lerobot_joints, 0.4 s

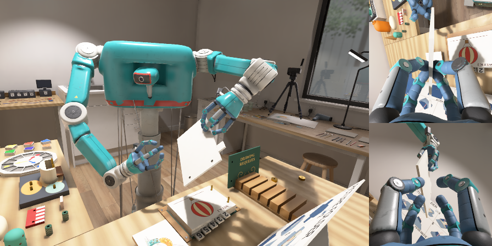R joints 43 13 -87 49 -129 -80 -94, 451 15 189, 32 70 64, 84 -52 14, 30, tips 0 -21 123, 21 0 123, 0 22 123, -22 0 123. L joints 72 50 -64 74 120 -72 -4, 536 155 291, -9 -63 -77, -83 47 -29, 5, tips 0 10 119, 9 0 119, 0 -9 120, -10 0 120. Torso joints 558. Base. Camera 1086 -28 477, -94 20 -29, 19 98 5
{"right_j1.pos": 42.6, "right_j2.pos": 12.8, "right_j3.pos": -87.5, "right_j4.pos": 49.0, "right_j5.pos": -129.0, "right_j6.pos": -79.7, "right_j7.pos": -93.7, "right_grip.pos": 23, "right_thumb_x.pos": 0.0, "right_thumb_y.pos": -21.3, "right_thumb_z.pos": 123.1, "right_index_x.pos": 21.3, "right_index_y.pos": 0.0, "right_index_z.pos": 123.1, "right_middle_x.pos": 0.0, "right_middle_y.pos": 21.7, "right_middle_z.pos": 122.8, "right_ring_x.pos": -21.6, "right_ring_y.pos": 0.0, "right_ring_z.pos": 122.8, "left_j1.pos": 71.7, "left_j2.pos": 49.7, "left_j3.pos": -64.1, "left_j4.pos": 73.5, "left_j5.pos": 120.4, "left_j6.pos": -71.8, "left_j7.pos": -4.1, "left_grip.pos": 4, "left_thumb_x.pos": 0.0, "left_thumb_y.pos": 9.9, "left_thumb_z.pos": 119.3, "left_index_x.pos": 8.6, "left_index_y.pos": 0.0, "left_index_z.pos": 119.5, "left_middle_x.pos": 0.0, "left_middle_y.pos": -8.6, "left_middle_z.pos": 120.3, "left_ring_x.pos": -10.3, "left_ring_y.pos": 0.0, "left_ring_z.pos": 120.4, "t1.pos": 557.9, "forward.pos": 0.0, "left.pos": 0.0, "turn_left.pos": 0.0}

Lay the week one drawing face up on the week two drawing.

{"right_j1.pos": 42.7, "right_j2.pos": 13.0, "right_j3.pos": -87.5, "right_j4.pos": 49.3, "right_j5.pos": -128.9, "right_j6.pos": -79.5, "right_j7.pos": -93.9, "right_grip.pos": 24, "right_thumb_x.pos": 0.0, "right_thumb_y.pos": -21.3, "right_thumb_z.pos": 123.1, "right_index_x.pos": 21.1, "right_index_y.pos": 0.0, "right_index_z.pos": 122.8, "right_middle_x.pos": 0.0, "right_middle_y.pos": 21.5, "right_middle_z.pos": 122.8, "right_ring_x.pos": -21.4, "right_ring_y.pos": 0.0, "right_ring_z.pos": 122.8, "left_j1.pos": 70.1, "left_j2.pos": 47.5, "left_j3.pos": -63.9, "left_j4.pos": 74.4, "left_j5.pos": 121.1, "left_j6.pos": -67.6, "left_j7.pos": 1.1, "left_grip.pos": 0, "left_thumb_x.pos": 0.0, "left_thumb_y.pos": -1.4, "left_thumb_z.pos": 111.9, "left_index_x.pos": -11.4, "left_index_y.pos": -1.0, "left_index_z.pos": 104.5, "left_middle_x.pos": -1.0, "left_middle_y.pos": 13.3, "left_middle_z.pos": 102.3, "left_ring_x.pos": 13.7, "left_ring_y.pos": -1.0, "left_ring_z.pos": 102.4, "t1.pos": 557.1, "forward.pos": 0.0, "left.pos": 0.0, "turn_left.pos": 0.0}
